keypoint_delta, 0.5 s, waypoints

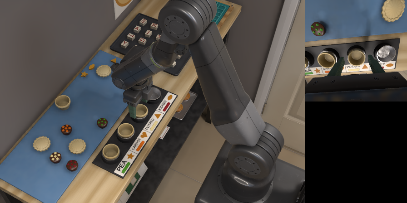R -49 1171 879, 0 100 0, 49 0 87, 66. Base. Camera 1226, 0 79 61, 100 0 0

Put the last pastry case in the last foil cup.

R304487529496499503495499503
